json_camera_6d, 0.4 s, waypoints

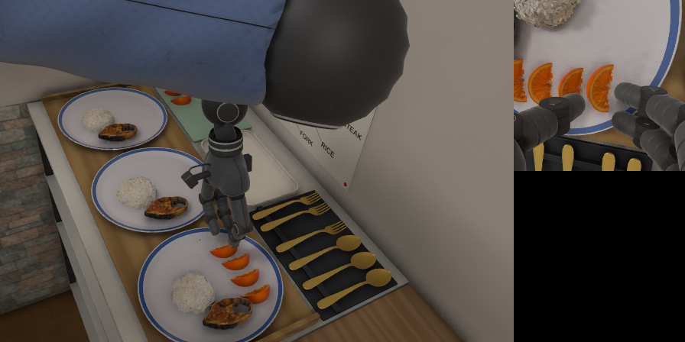R -56 114 935, -1 85 52, -52 -45 73, 26, tips 0 -25 176, 15 23 177, -15 24 178. Base. Camera 771, 12 -74 -66
{"arm": {"position": [-0.056, 0.114, 0.935], "rotation": [-0.854, 0.260, -0.450, -0.519, -0.451, 0.726], "gripper": 0.026, "thumb": [0.000, -0.025, 0.176], "index": [0.015, 0.023, 0.177], "middle": [-0.015, 0.024, 0.178]}, "base": [0.000, 0.000, 0.000]}

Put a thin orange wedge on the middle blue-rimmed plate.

{"arm": {"position": [-0.092, 0.003, 1.023], "rotation": [-0.857, 0.255, -0.447, -0.514, -0.473, 0.715], "gripper": 0.026, "thumb": [0.000, -0.024, 0.176], "index": [0.015, 0.024, 0.177], "middle": [-0.015, 0.024, 0.178]}, "base": [0.000, 0.000, 0.000]}
